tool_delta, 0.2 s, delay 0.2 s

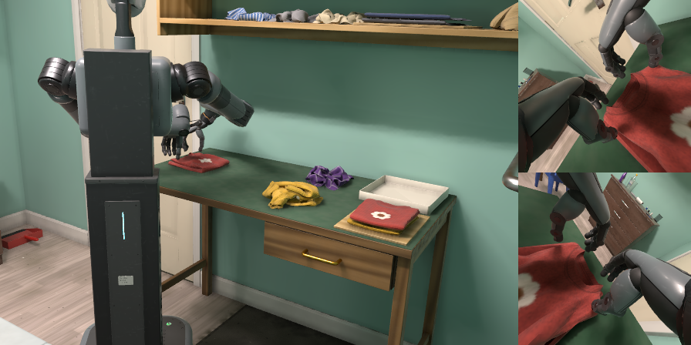R -283 582 2273, 0 100 1, -100 0 7, 50, tips 17 14 123, 27 80 125, 6 80 124, -16 80 121. L -349 586 2173, -1 100 0, 50 1 -87, 50, tips 16 -14 124, 27 -80 124, 6 -80 125, -16 -80 121. Base. Camera 637, 1 29 96, 100 -3 0

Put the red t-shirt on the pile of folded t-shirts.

R500503513t500500500i500500500m500500500r500500500 L501497512t500500500i500500500m500500500r500500500 B500500500
